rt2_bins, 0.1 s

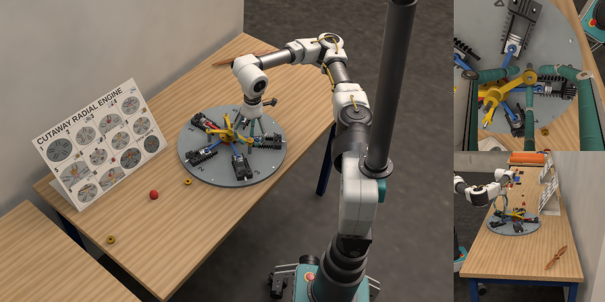R 390 -321 87, 0 0 -100, 4 100 0, 42, tips 0 -27 200, 24 13 200, -23 14 199. Base. Camera 273 819 1346, 12 -64 -76, -99 -17 -1

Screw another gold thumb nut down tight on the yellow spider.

0 128 128 135 128 128 128 194 128 128 128 128 128 128 128 128 128 128 128 128
